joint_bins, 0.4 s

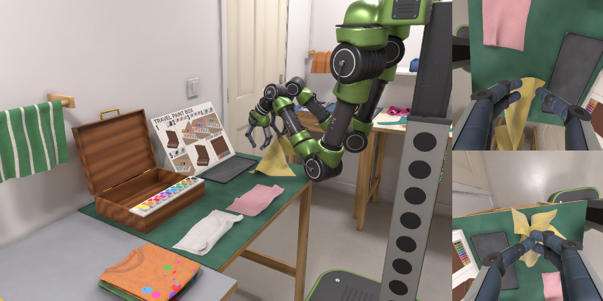R joints -16 6 129 -12 -97 -167, 487 -132 153, 0 0 -100, -100 5 0, 0, tips 0 3 141, 12 12 145, -12 13 145. L joints -26 10 125 -20 -99 -158, 486 65 154, -1 0 -100, 100 9 -1, 22, tips 0 21 144, 12 -17 147, -12 -18 147. Torso joints 585. Base. Camera -170 1306 640, 52 -78 -34, -84 -55 -2

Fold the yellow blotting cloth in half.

137 113 131 134 141 123 0 128 128 128 128 128 128 128 128 128 123 118 130 126 134 134 73 128 127 128 128 125 128 128 127 127 128 128 128 128
